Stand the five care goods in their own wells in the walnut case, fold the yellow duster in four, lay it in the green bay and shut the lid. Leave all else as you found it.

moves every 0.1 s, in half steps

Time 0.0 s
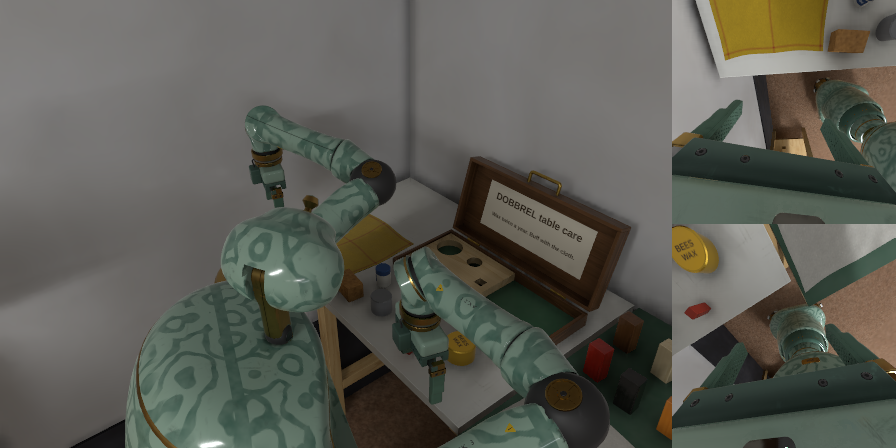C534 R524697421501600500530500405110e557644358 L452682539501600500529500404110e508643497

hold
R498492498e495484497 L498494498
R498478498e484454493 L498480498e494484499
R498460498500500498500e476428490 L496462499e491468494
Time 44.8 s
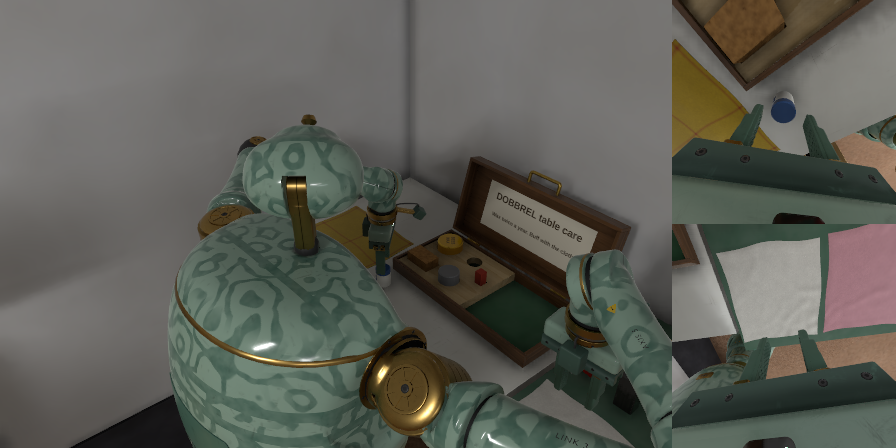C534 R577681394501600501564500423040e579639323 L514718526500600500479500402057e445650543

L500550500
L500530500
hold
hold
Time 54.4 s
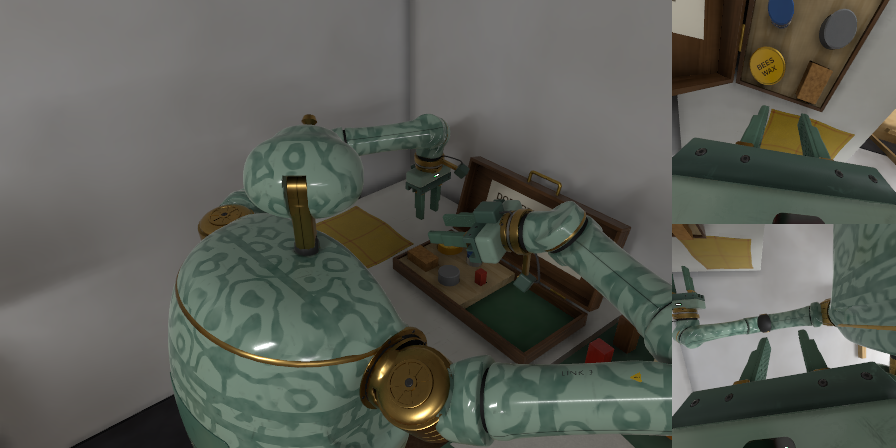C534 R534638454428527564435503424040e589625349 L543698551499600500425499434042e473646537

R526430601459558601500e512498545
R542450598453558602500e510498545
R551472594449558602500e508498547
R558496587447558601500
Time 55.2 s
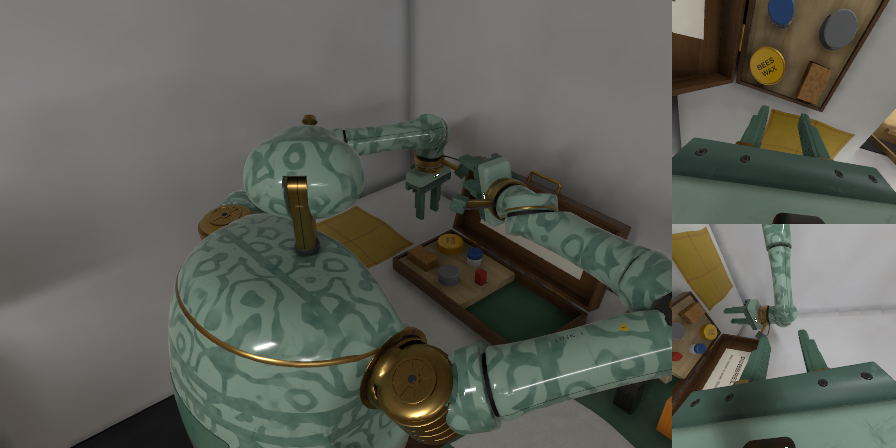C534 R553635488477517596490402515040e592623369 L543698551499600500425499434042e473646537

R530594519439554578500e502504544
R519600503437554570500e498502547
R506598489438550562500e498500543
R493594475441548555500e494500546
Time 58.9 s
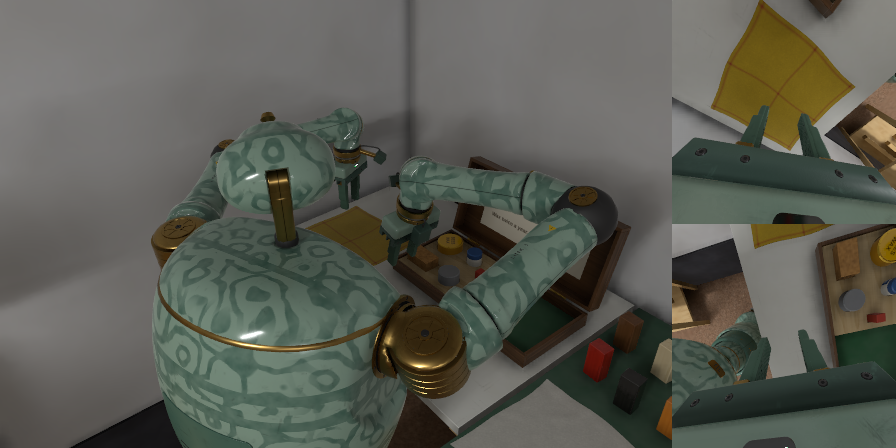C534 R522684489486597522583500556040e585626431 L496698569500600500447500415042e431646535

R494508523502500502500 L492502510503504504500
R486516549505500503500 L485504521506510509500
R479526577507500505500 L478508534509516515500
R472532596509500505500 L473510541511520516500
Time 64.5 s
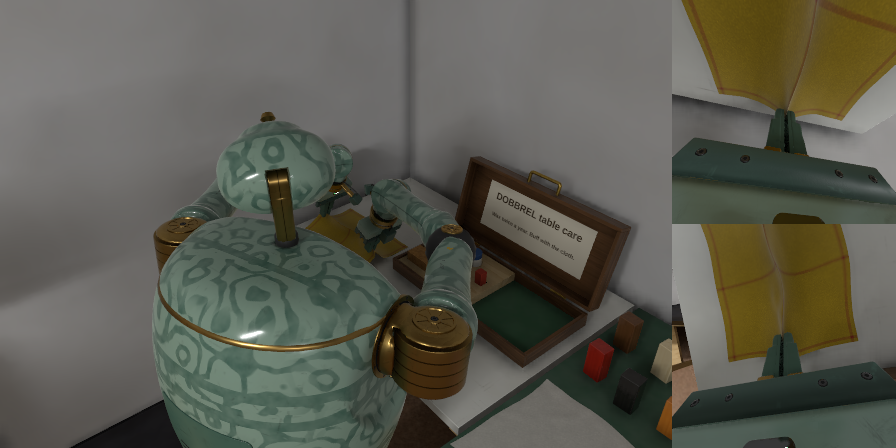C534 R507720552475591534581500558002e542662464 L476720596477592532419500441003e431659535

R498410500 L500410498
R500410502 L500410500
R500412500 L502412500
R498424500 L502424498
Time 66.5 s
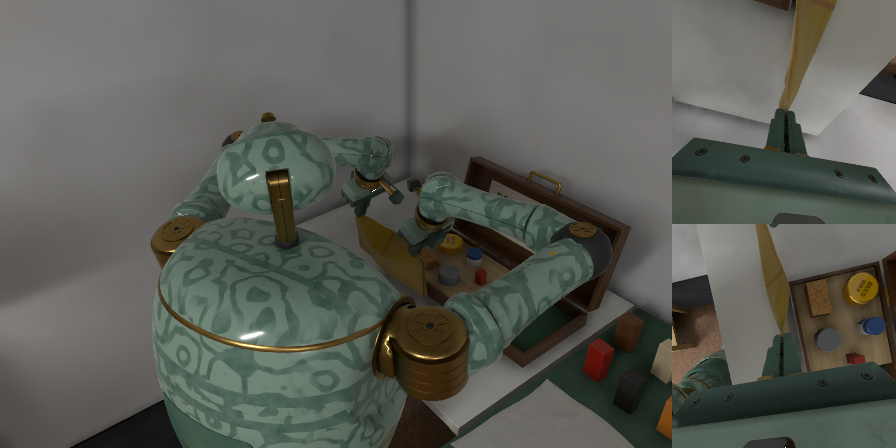C534 R532697507482590539583492556002e588644432 L502697551483592536418507443003e439640534

R473558440503500491500 L473558442505502493500
R451568454505500491500 L452570456503500491500
R446568461505500491500 L446570461503500491500
R446568461505500493500 L447568463505500491500
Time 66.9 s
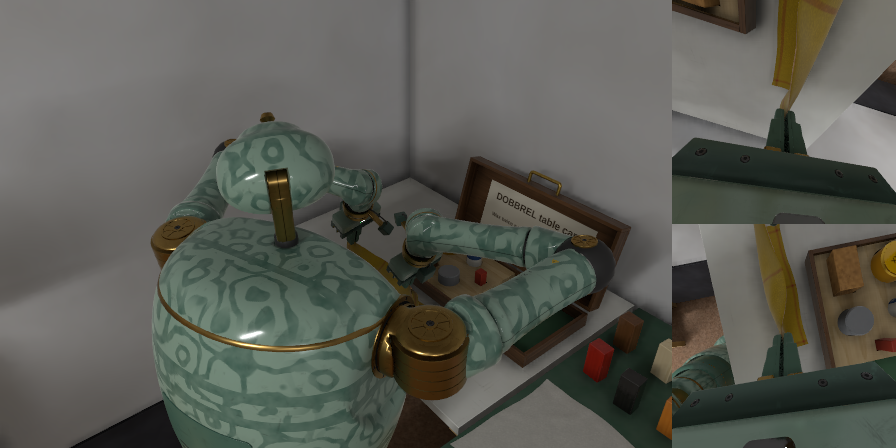C534 R524710497487590542582486556002e588650432 L495711541489591539418514444003e432646535

R446566461505500493500 L449566462505500493500
R447564463507498493500 L449564462505500493500
R449560464506498491500 L449560464505500491500
R456546467506500491500 L456546469505500491500
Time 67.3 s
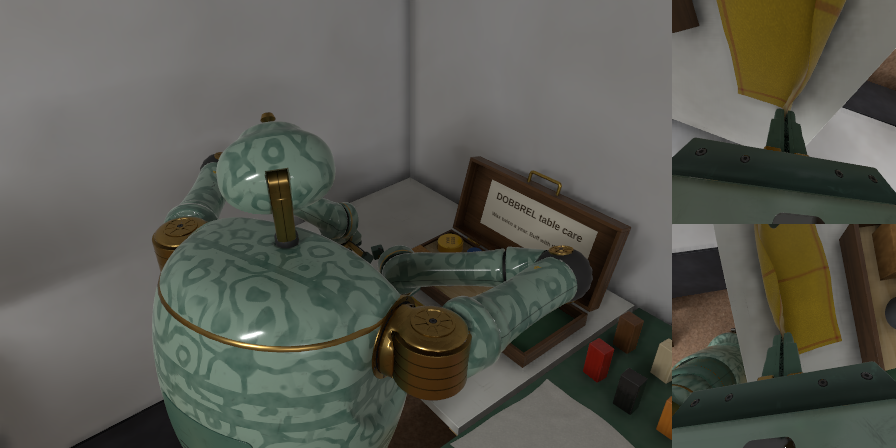C534 R513724490492589545581479555002e583660439 L484724534494590543419521445003e423655536

R465530474506500491500 L465530476505500491500
R479516485 L481516485
L493506493502500498500
hold
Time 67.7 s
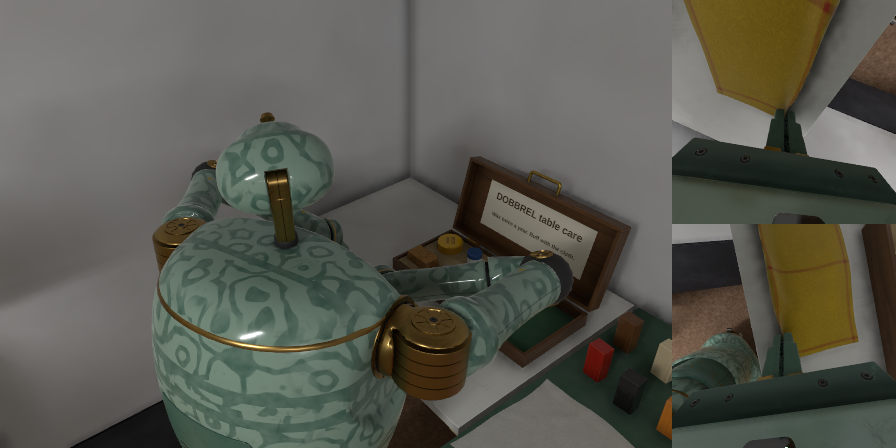C534 R509728487496588548580474555002e578664442 L480728531498589545420526445003e418658535

hold
hold
hold
R495498495500502500519 L495498497500500500518
R488496490500500500522 L486498492500500500522
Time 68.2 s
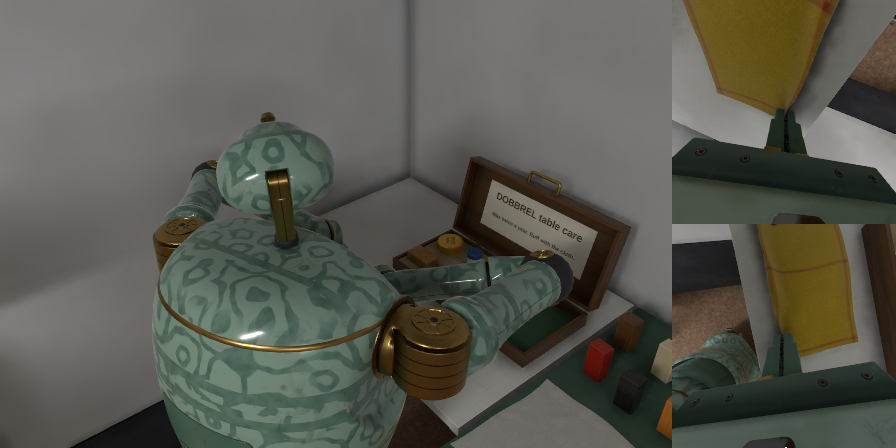C534 R508728486496588548580474554013e578664443 L479728530498589545420526445004e418658535

R477492484 L477492484500500502500
R474482480497500505504 L472482481497500505504
R486460490490498514500 L484460489490498514500
R505442505483494521503 L497442496483494521503
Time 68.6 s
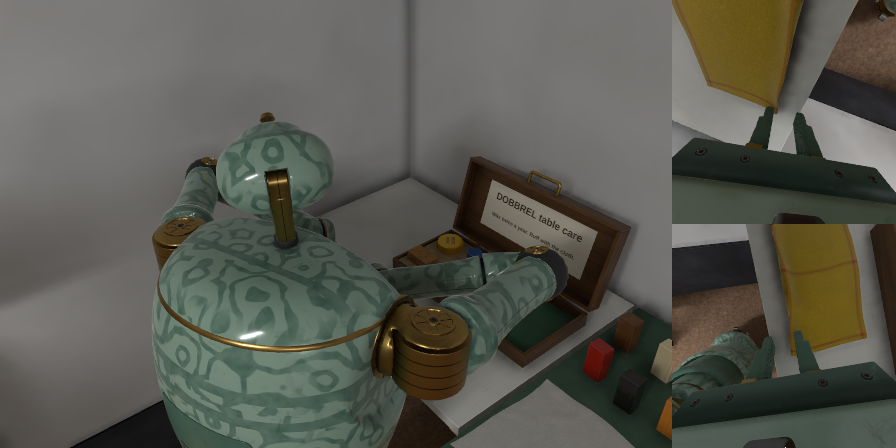C534 R504724484492589545580479556028e578662444 L475725528494590543420521444029e416654535

R520448521483484519500 L505446493481484518500
R528464532486474513500 L501464486481474509500
R527482538491466506500 L497480482484466501500
R525490540494464501504 L498490480487464496503
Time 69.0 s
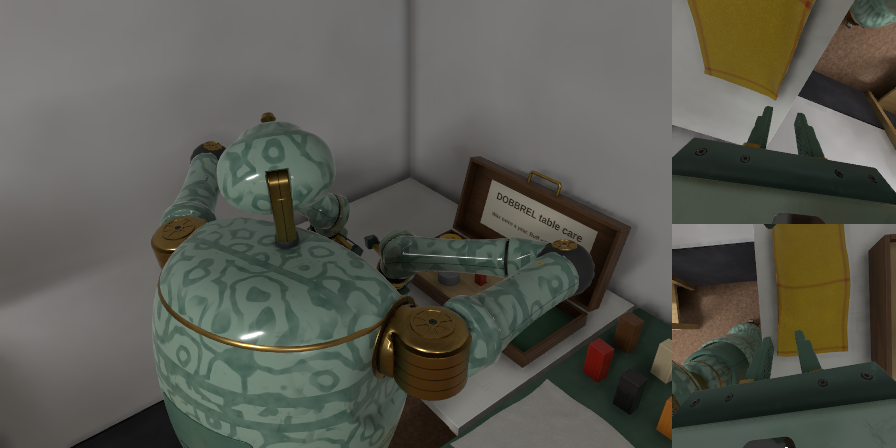C534 R509716489477592533571493570031e584656437 L475716525482594528429507430032e420646536

R521496539496464499500 L502498477491464494500
R519498537496464499500 L502502475490466492500
R516502536495464497500 L504502477492466491500
R515502536497464496503 L506500479492464491504
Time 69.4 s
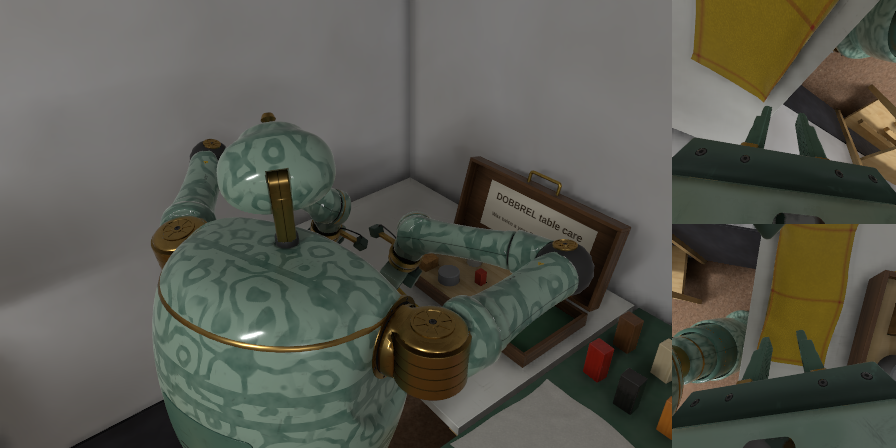C534 R513716497471593522551496586035e583656438 L475716521481597517449505414035e420645536

R513502536497464496500 L508500478492464489500
R511500537499466496500 L510500478494464489500
R508500535499466494500 L512502478494466489500
R506502532499464494504 L515502479496466489503
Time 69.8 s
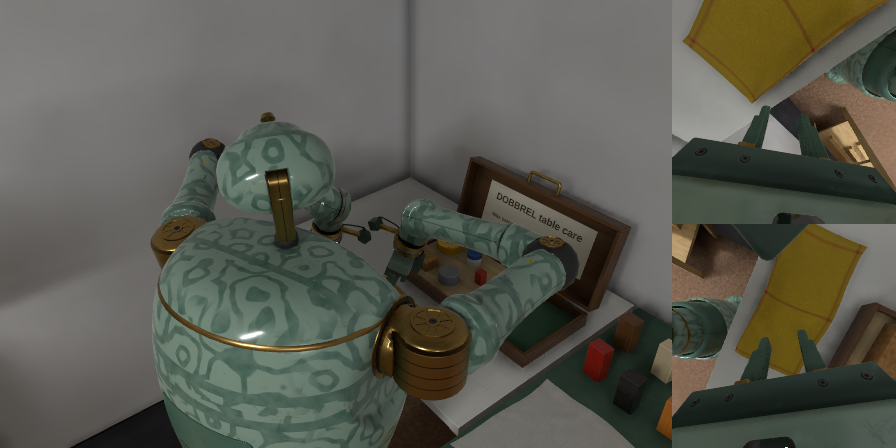C534 R516716505469594513528496596038e579657443 L478717516486599508473504404039e420645536

R504502532497464496500 L517502481496464489500
R502502532499466496500 L519502482498464488500
R501500530499466494500 L522502484498466486500
R499500529499464494503 L522500484498466486503
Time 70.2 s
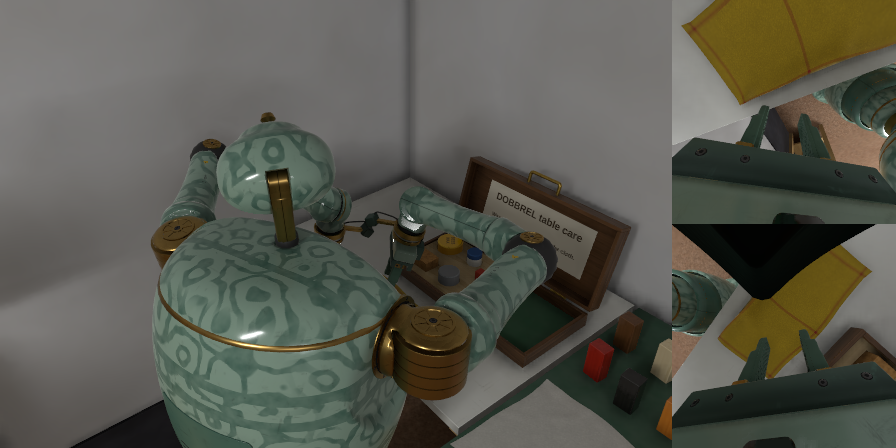C534 R517717511470595503502498600042e572659450 L482717513493600503498503400042e420645536

R497500527499464496500 L522500486500466488500
R496502525501466496500 L524500488500466488500
R496502523501466494500 L527500489500464488500e502510502
R496500521501466494503 L527500491502464487503
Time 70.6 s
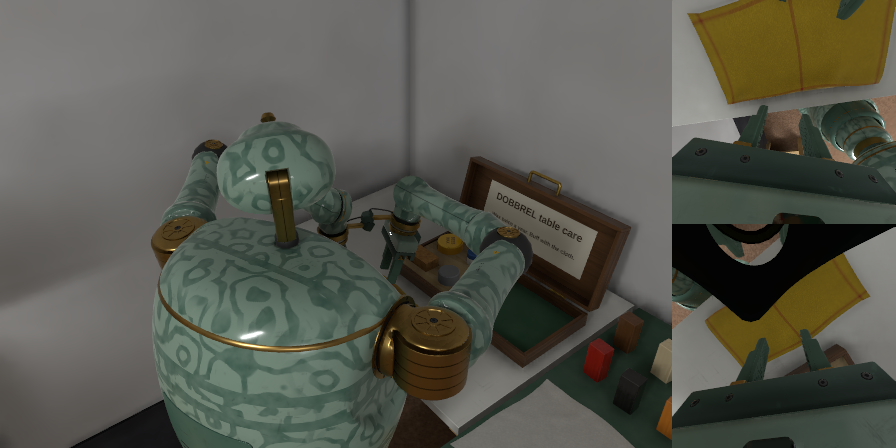C534 R516717517473596495476499597045e563660456 L487717510501600502524502403045e421646536

R493500519501466494500 L525500493504466487500
R493500519501466496500 L527498493504466487500
R493500516501466496500 L526498495504468487500
R494500513503470495500 L524500498504470489500
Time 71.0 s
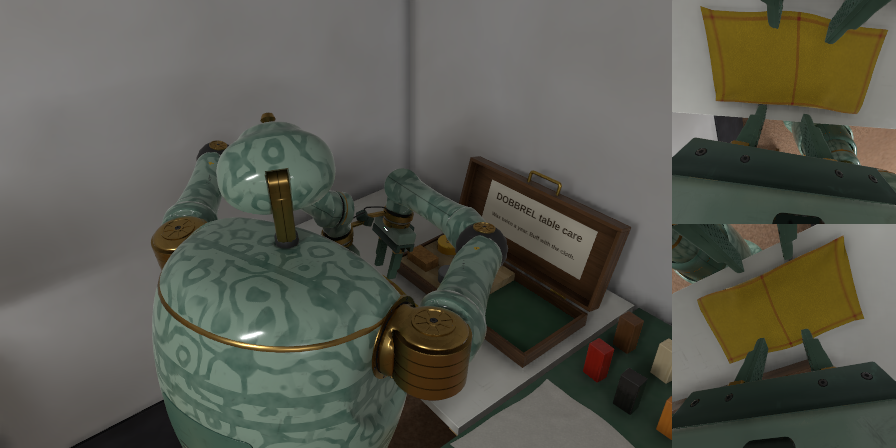C534 R515717521478597489453500588048e554660461 L492717509509599505547501412048e424646536

R495500509503480495500 L516500499503478493500
R497500505502488498500 L510498500501488496503
L504498501502494498500
hold
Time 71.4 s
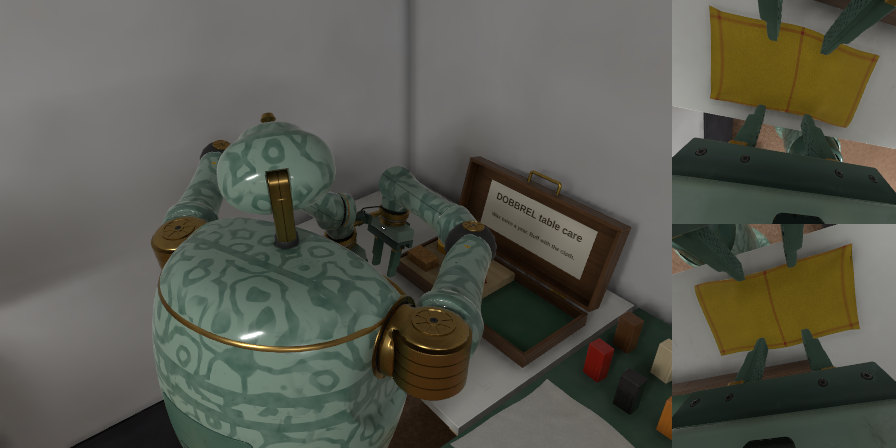C534 R514717522481597487444500583048e550660462 L495717509511599508557500418051e426646536

hold
hold
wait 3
R504520499502500498500 L504520497498502502500
R506542499503500495500 L506542497497502505500
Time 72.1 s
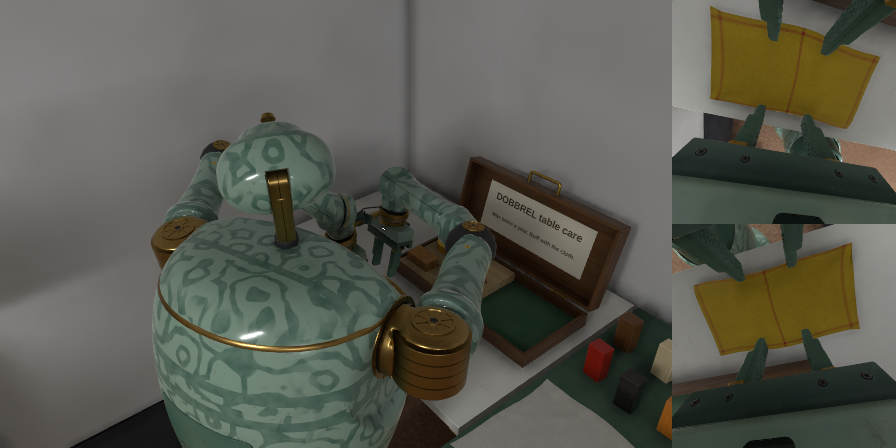C534 R514718523482598488444500583048e550661462 L495719509511599508557500418051e426647536

R508556497503500493500 L508556499495502505500
R506554497505502493500 L508554501497500505500
R504544497 L504544499
R502528498 L500528498
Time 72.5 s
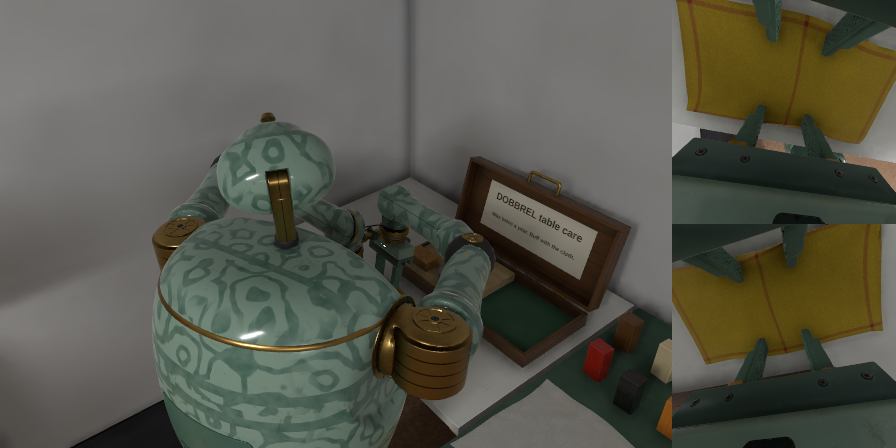C534 R516729522486599490445500583048e550667461 L497730509507600505556500417051e430654535

R500514498 L498514498500502500497
L498508498498502500496
hold
hold
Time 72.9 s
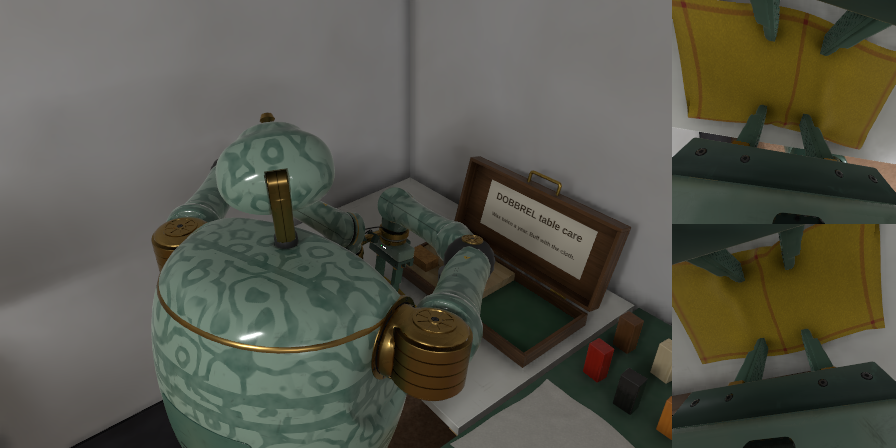C534 R516730522486599491445499583048e550667461 L497731509508600505556500417047e430655535

hold
hold
R500508498498500502490 L498506500500500500490
R500504500496500503490 L498504500502500498490
R500504500496500503490 L498504500502500498490
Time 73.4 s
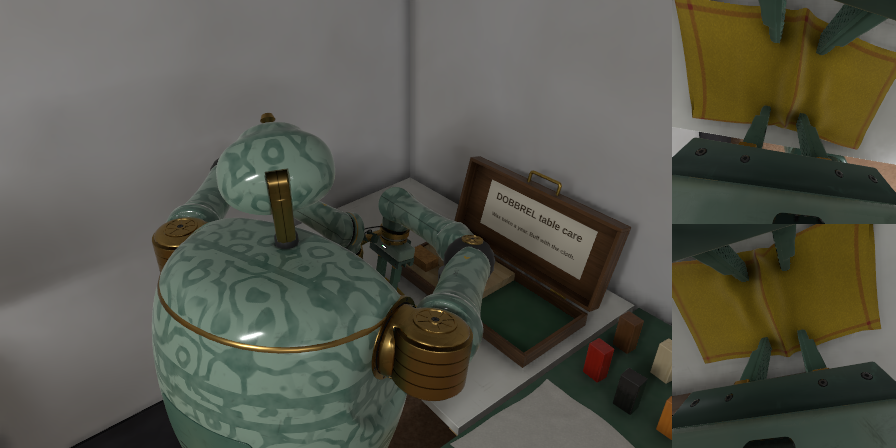C534 R516730522485598490445500583030e550667461 L497731509509599506556500417029e430655535

R500504500496500503490 L498504500502500498490
R502504498496500503490 L500504498502500498490
R502504498496500503490 L500504498502500498490
R502504498496500503490 L500504498501500496490
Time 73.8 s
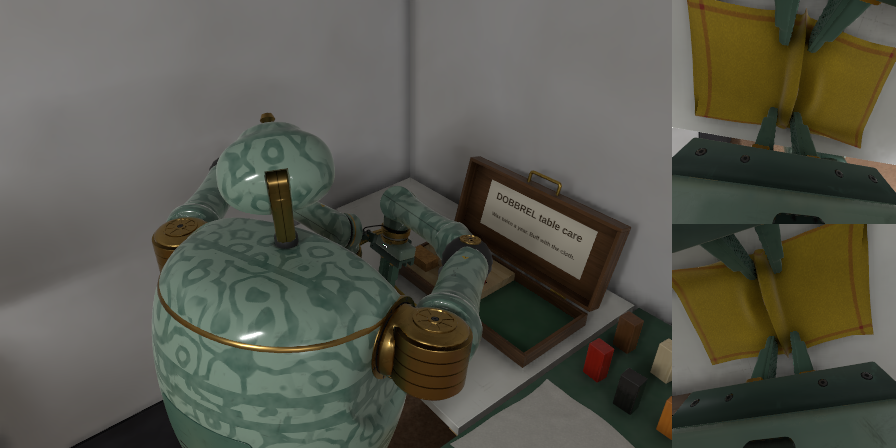C534 R516730522483598489444500583011e549667461 L497730509510599507556500417012e429655535

R502504498498500502490 L498504498501500496490
R502504498498500502494 L500504498502500498494
R502504498498500500495 L500504498500500500494
L500504498498500500495
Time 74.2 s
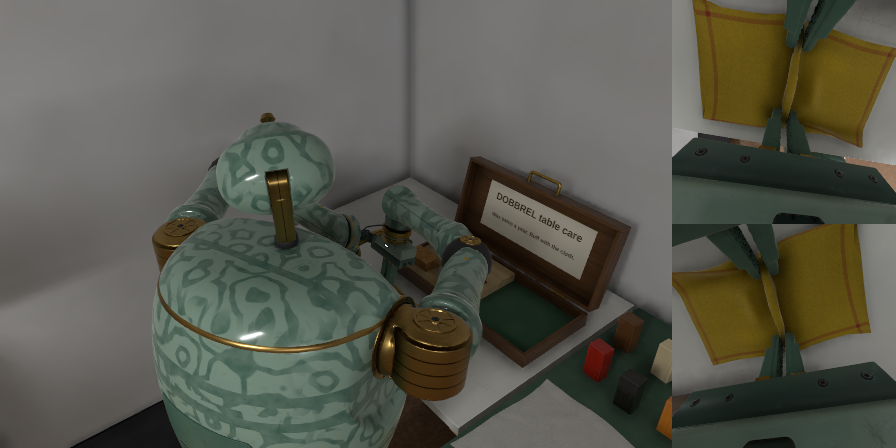C534 R516729522482598488444500583006e549668461 L497730509512599508555500417009e428655536

L498504498498498500495
L498504498500498500495
L500504498500500500500
hold
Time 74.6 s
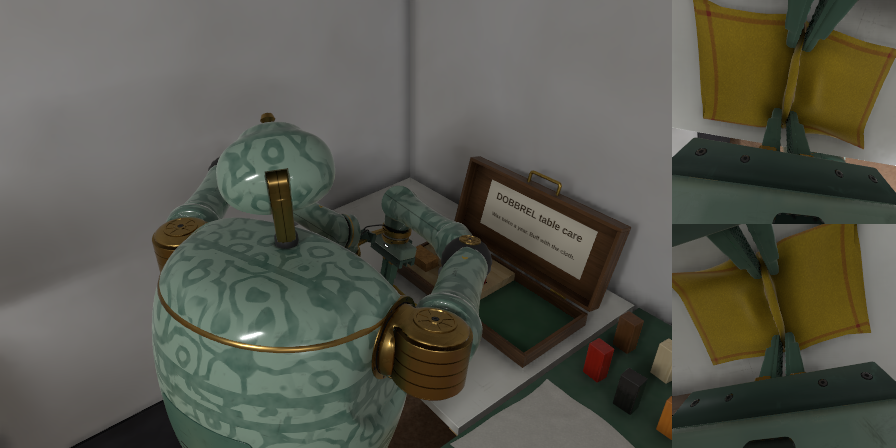C534 R516729522482598488444500583006e549668461 L497730509512599508556500417009e428655536

hold
R502494500 L500492498
R500482498 L500478500
R500462498e510472500 L500458502
R500446498 L500444500
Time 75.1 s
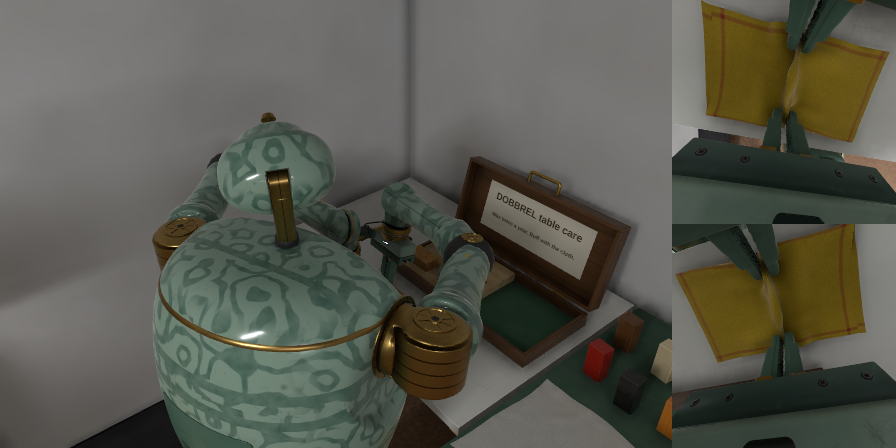C534 R516726522482598487444500583005e550665461 L497726509512599508556500417009e428652536

R500442498 L500442498
R498450498500500500490 L502450498
R498468500 L502470500
hold
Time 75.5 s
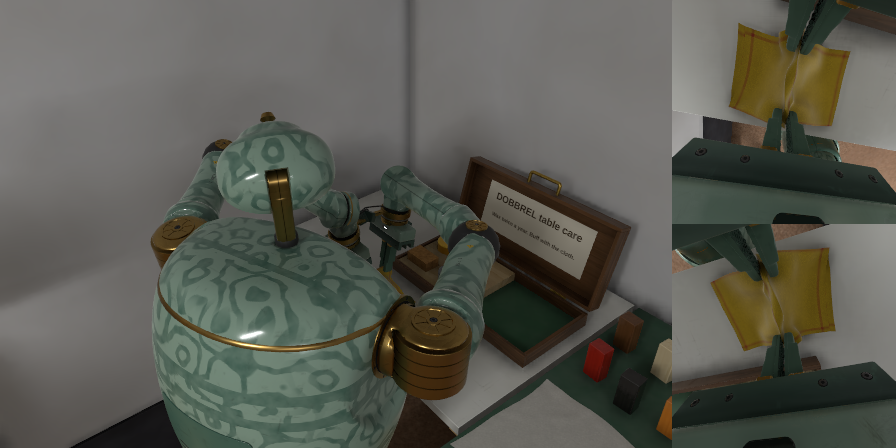C534 R515716522482598488444500583004e552659462 L497716509512599508556500417008e427645536

hold
hold
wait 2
R500470500 L500470500
R500438500 L500438500
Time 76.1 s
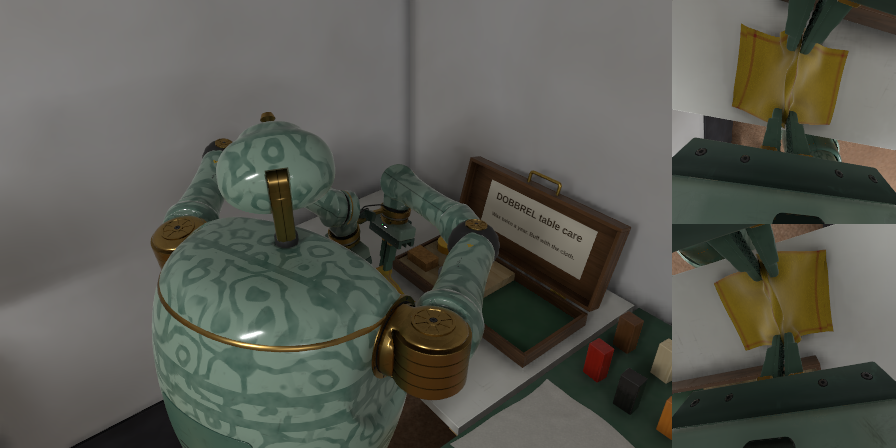C534 R515714522482598488445500583004e552658462 L497714509512599508556500417008e427644536

R500412498 L500412500
R501404496500502500500 L502404498500502502500
R512402490500510500500 L509402496500510502500
R527412479498518500500e539436477 L519412493500520502500
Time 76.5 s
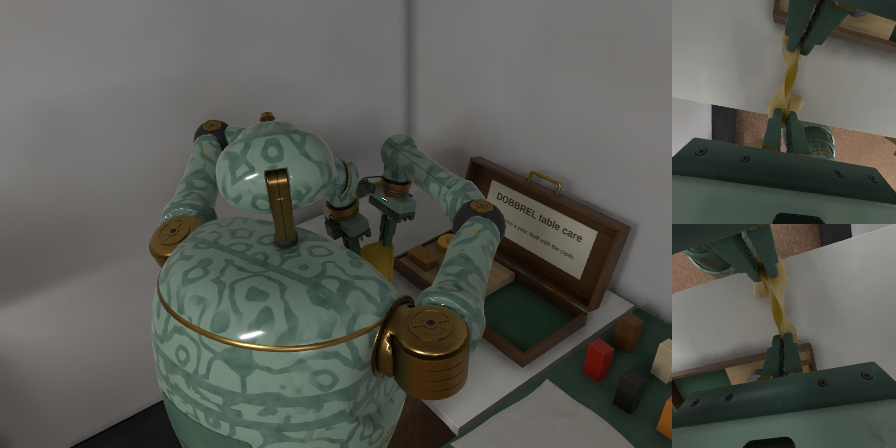C534 R516695521482598489447500585004e554647461 L498695509512599508553500415008e426631534

R543434466498528502500e561450465 L532436486500528500500
R553458458500536502500 L542460484502534500500
R562480459506538501500 L550478487506538499500
R569490463510538498500 L557488492510538498500
